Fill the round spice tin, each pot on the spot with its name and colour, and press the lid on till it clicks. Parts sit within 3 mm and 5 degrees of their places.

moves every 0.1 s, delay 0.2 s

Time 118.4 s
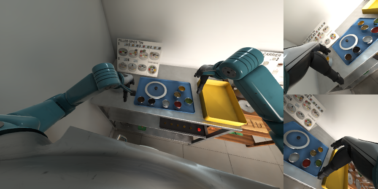C555 R575591332500600500525500597096t515488623i521606624m504606625e613573259 L485600326500600500475500403096t515512623i521394624m504394625e415587294 E515555

hold
B502497499
B507489496
B514478493
B520467490
B525458487
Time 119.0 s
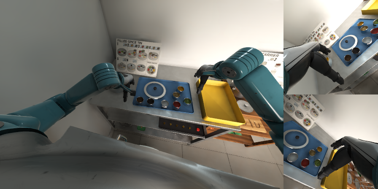C555 R575590332500600500525500597096t515488623i521606624m504606625e613573259 L485600326500600500475500403096t515512623i521394624m504394625e415587294 E515555

B529452484
B532449483
B533447483
B532448483
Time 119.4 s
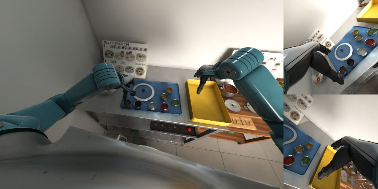C555 R575591332500600500525500597096t515488623i521606624m504606625e613573259 L485600326500600500475500403096t515512623i521394624m504394625e415587295 E515555

B529451484
B526457486
B521465489
B516474492
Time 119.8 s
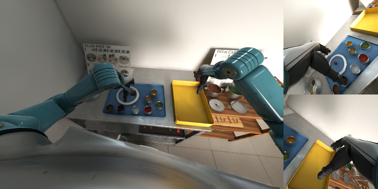C555 R574591332500600500525500597096t515488623i521606624m504606625e612573259 L484600326500600500475500403096t515512623i521394624m504394625e415587294 E515555

B510485495
hold
hold
B500500500
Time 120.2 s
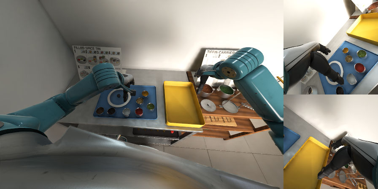C555 R574591332500600500525500597096t515488623i521606624m504606625e612572258 L484600326500600500475500403096t515512623i521394624m504394625e414587294 E515555

R500503500e498506500 L500503500e502506498
R503511501e495517501 L503510501e506517496
R501519501e493528501 L501519500e508528494
R498524500e493533501 L498525500e507533493
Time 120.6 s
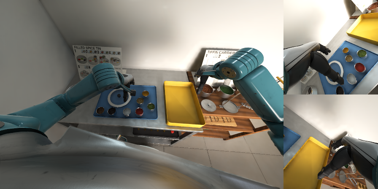C555 R575591332500600500525500597096t515488623i521606624m504606625e612574258 L485600326500600500475500403096t515512623i521394624m504394625e416589293 E515555

R499527500e493534500 L499527500e506533493
R501525500e494532501 L501525500e506530495
R501523500e495529502 L501523500e506529496
R500521500e495528502 L500521500e507529497
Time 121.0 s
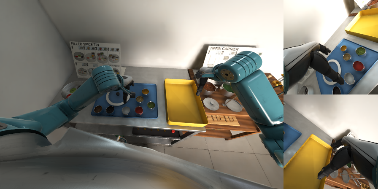C555 R574593331500600500525500597096t515488623i521606624m504606625e609579257 L484602324500600500475500403096t515512623i521394624m504394625e418593289 E515555

R499520500e495528503 L499519500e508529497
R500515500e494527506 L500515500e511528500
Re494519505 L500508500e511520500
Le507509499
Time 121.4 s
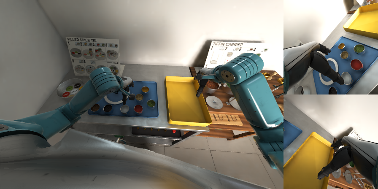C555 R574592329500600500525500597096t515488623i521606624m504606625e606582256 L484601322500600500475500403096t515512623i521394624m504394625e421596286 E515555

hold
L500500499
hold
R500501500 E501500
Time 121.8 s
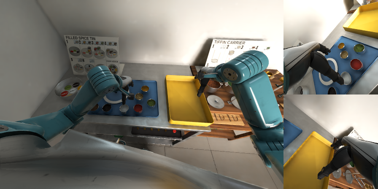C555 R574590328500600500525500597096t515488623i521606624m504606625e605582257 L484599322500600500475500403096t515512623i521394624m504394625e423597285 E515555

E514494
E539482
E563471
E570468
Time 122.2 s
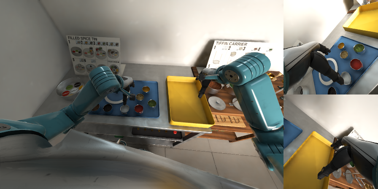C553 R579591324500600500530500595096t515488623i521606624m504606625e607583250 L489600323500600500470500405096t515512623i521394624m504394625e426598289 E518553

E554475
hold
hold
hold
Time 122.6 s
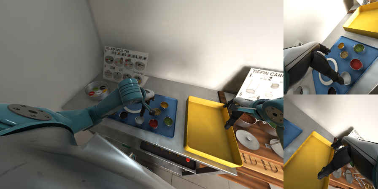C547 R599593301500600500552500586096t515488623i521606624m504606625e609585224 L511602322500600500448500414096t515512623i521394624m504394625e442600304 E532547

hold
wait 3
Lm500503500
Li498500500m500520498
Li496500500m500547483
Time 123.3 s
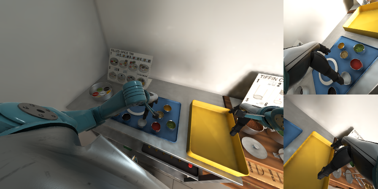C546 R600593299500600500554500584096t515488623i521606624m504606625e608585221 L513603321500600500446500416096t515512623i521394624m504394625e444600305 E533546

Li495500500m502555459
Lm502538454
Li498500500m502515468
hold
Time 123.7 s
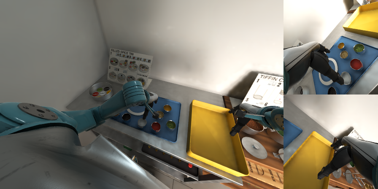C546 R600593299500600500554500584096t515488623i521606624m504606625e608585221 L513603321500600500446500416073t515512623i516395624m506453588e444600305 E533546

Lm500501496
Lt500499500i500501500
L499501507t500494501i500507501
L498502516500501500500t500489501i500511501
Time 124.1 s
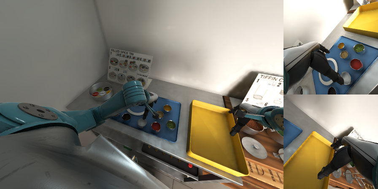C546 R600593299500600500554500584096t515488623i521606624m504606625e608585221 L513603321500600500446500416071t515512623i516395624m506457575e444600305 E533546

L496504527500502500500t500486501
L495505536500504500500t500494500i500507500
L493509542500508500500t500495500i500506500
L490513545500512500500t500495501i500507501
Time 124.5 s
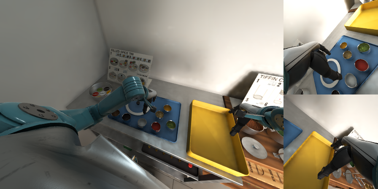C546 R600593299500600500554500584096t515488623i521606624m504606625e608585221 L512604330500600500444500417053t515499624i516406625m506457574e441599306 E533546

L487519528500515499500t499497500i499502500
L486524503500516499500t500499500
L488524484501517499500
L492520474501518500500
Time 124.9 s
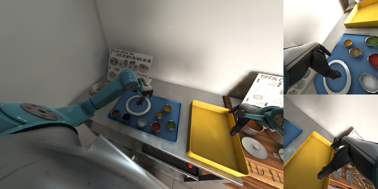C546 R600593299500600500554500584096t515488623i521606624m504606625e608585221 L507612343500600499428499431046t515495625i515412625m506457574e427594306 E533546

L495516472500518500500
L497514474500518500500
L498514476500518500500
L498514478499518500500
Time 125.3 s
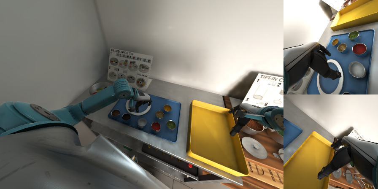C546 R600593299500600500554500584096t515488623i521606624m504606625e608585221 L504618333500600500414500449047t516496625i515411625m506457574e419593302 E533546

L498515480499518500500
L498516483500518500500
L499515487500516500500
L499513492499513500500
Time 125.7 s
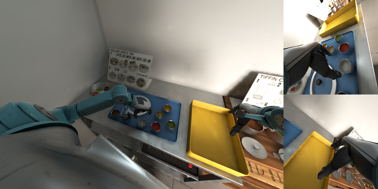C546 R601593299500600500554500584096t515488623i521606624m504606625e608585221 L503625323500600500403500477047t516496625i515411625m506457574e412590300 E533546

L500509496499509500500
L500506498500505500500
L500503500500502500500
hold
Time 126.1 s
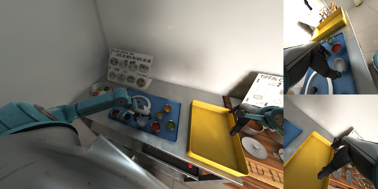C546 R600593299500600500554500584096t515488623i521606624m504606625e608585221 L503630321500600500400500491047t516496625i515411625m506457574e411589300 E533546

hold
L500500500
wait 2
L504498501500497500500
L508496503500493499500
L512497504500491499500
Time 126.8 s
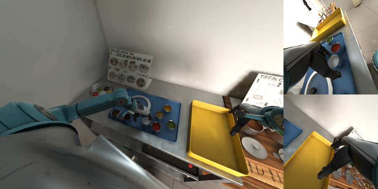C546 R600593299500600500554500584096t515488623i521606624m504606625e608585221 L503630321499600500400499491047t516496625i515411625m506457574e412590300 E533546

L513500505500490500500
L510503503500492500500
L506504501500495500500
hold
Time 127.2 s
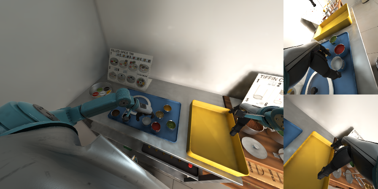C546 R600593299500600500554500584096t515488623i521606624m504606625e608585221 L508629323500600500402500480047t516496625i515411625m506457574e416593300 E533546

L500501500500499500500
L500500501
hold
hold
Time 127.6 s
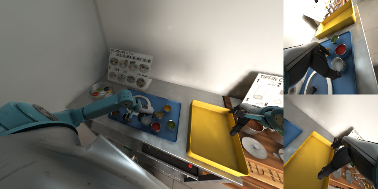C546 R600593299500600500554500584096t515488623i521606624m504606625e608585221 L509630323500600500403500475047t516496625i515411625m506457574e418595299 E533546

hold
L500508500
L501516501t499498500i500504500
L501518501t499496500i500506500
L500514500t500496500i501506500
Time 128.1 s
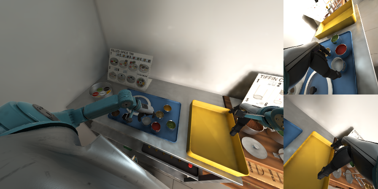C546 R600593299500600500554500584096t515488623i521606624m504606625e608585221 L509631323500600500403500475047t516496625i515411625m506457574e418595299 E533546

L499509499t500496500i500506500
L500505500t500497500i500506500
Lt500497500
Lt500497500i500500501
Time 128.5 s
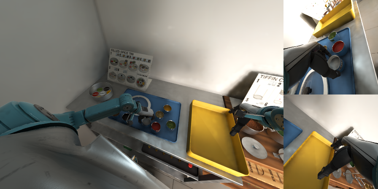C546 R600593299500600500554500584096t515488623i521606624m504606625e608585221 L509638323500600500403500475039t515491625i515419625m506457574e418596297 E533546

Li500504500m500500499
Lt501492499i501510499m500500497
Lt501488499i502515498
Li502513498m500500497
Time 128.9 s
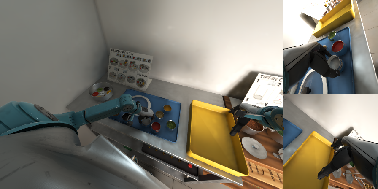C546 R600593299500600500554500584096t515488623i521606624m504606625e608585221 L509638323500600500403500475037t515490625i515420626m506457574e418597297 E533546

L500500500t500485499i501514498m500500497
Lm500500497
L500499500m500500497
L500491500m500500497
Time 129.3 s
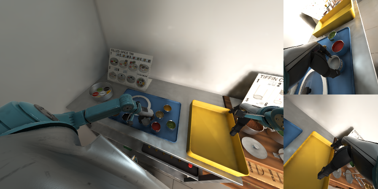C546 R600593299500600500554500584096t515488623i521606624m504606625e608585221 L509638323500600500403500475035t515490624i515422625m506457570e418597297 E533546

L500480500501499500500
L499469501501496500500m500500497
L496462503500492500500
L485464512499488500500
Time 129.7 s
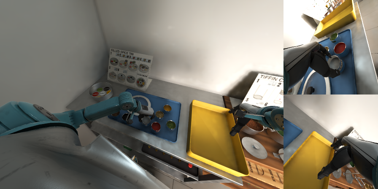C546 R600593299500600500554500584096t515488623i521606624m504606625e608585221 L509632323500600501403500474035t515489624i515422625m506456566e418596298 E533546

L473472521500486500500m500499498e483486502
L464484527500486501500e474483497
L460492531500487501500e471480495
L458498533500487500500e471480492
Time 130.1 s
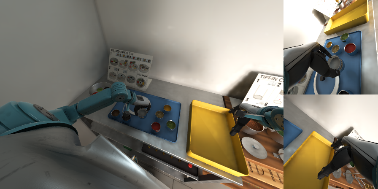C546 R600593299500600500554500584096t515488623i521606624m504606625e608585221 L501619330500600501410501457036t515489624i515422625m506456564e414592300 E533546

L458499532500488500500
L459500532500489500500
L459500532500489500500
L459500532500490501500
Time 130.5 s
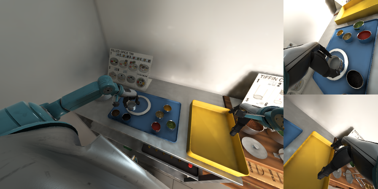C546 R600593299500600500554500584096t515488623i521606624m504606625e608585221 L481617345500600500420500440036t515489624i515422625m506455563e399581296 E533546

L459500533500491501500
L458500533500491500500
L458500532501492500500
L459500532501493501500
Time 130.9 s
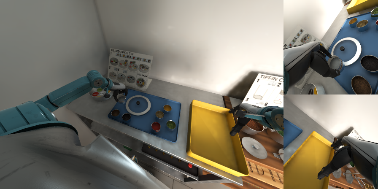C546 R600593299500600500554500584096t515488623i521606624m504606625e608585221 L464617359501600500429500429036t515489624i515422625m506455563e394576293 E533546

L459500532500494501500
L459499532500494501500
L459499533501495500500
L459499533501496500500
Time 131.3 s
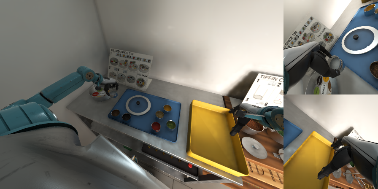C546 R600593299500600500554500584096t515488623i521606624m504606625e608585221 L446617372500600500436500423036t515489624i515422625m506455563e392573293 E533546

L458500532500496501500
L459501532500497501500
L460503531500498501500
L466506526
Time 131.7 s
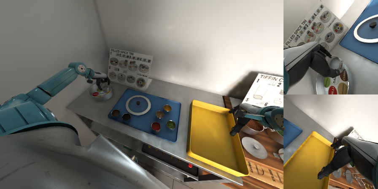C546 R600593299500600500554500584096t515488623i521606624m504606625e608585221 L430617385500600500440500420036t515489624i515422625m506455563e393570297 E533546

L475510519501499500500
L486511512
L494510505
L498505502
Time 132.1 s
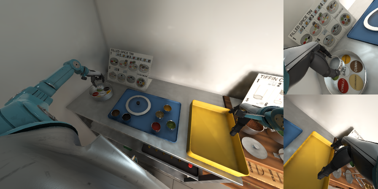C546 R600593299500600500554500584096t515488623i521606624m504606625e608585221 L417621394501600500441501419036t515489624i515422625m506455563e398569305 E533546

hold
L500500500
hold
hold
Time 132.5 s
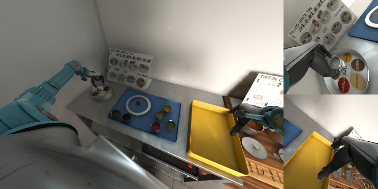C546 R600593299500600500554500584096t515488623i521606624m504606625e608585221 L416623395500600501442501419036t515489624i515422625m506455563e399570306 E533546

hold
L498509499
L497518498499499500500
L498525499
L499526500
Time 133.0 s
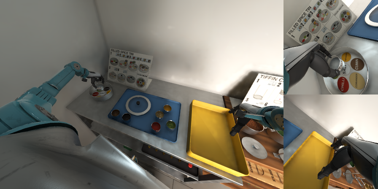C546 R600593299500600500554500584096t515488623i521606624m504606625e608585221 L416626395500600500442500419036t515489624i515422625m506455563e400572306 E533546

L500523500
L500518500
L500511500
L500506500
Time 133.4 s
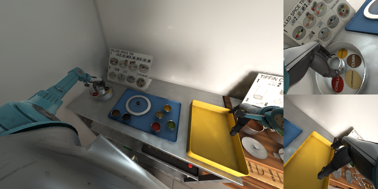C546 R600593299500600500554500584096t515488623i521606624m504606625e608585221 L415636395500600500442500418036t515489624i515422625m506455563e404576307 E533546

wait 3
L500500500t501493500i501507500
L500501500t501500500i500501500
Lt500501500i500499500
Lt500502500i500499500
